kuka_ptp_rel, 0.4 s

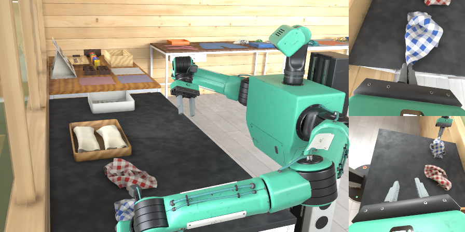R joints 95 62 -70 132 -67 66 -33, 428 -130 208, 13 64 -76, 94 16 29, 44. L joints 95 45 -108 58 139 -70 86, 751 335 27, 9 -61 -78, -99 4 -14, 2. Torso joints 494. Base. Camera 905 1086 649, -31 -89 -33, -95 32 2

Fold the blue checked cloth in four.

R: PTP_REL {A1 -0.08, A2 0.03, A3 -0.05, A4 0.03, A5 -0.08, A6 -0.06, A7 -0.03}
L: PTP_REL {A1 7.57, A2 0.71, A3 -3.62, A4 6.15, A5 -3.15, A6 1.02, A7 6.81}
L: GRIP(1.0)
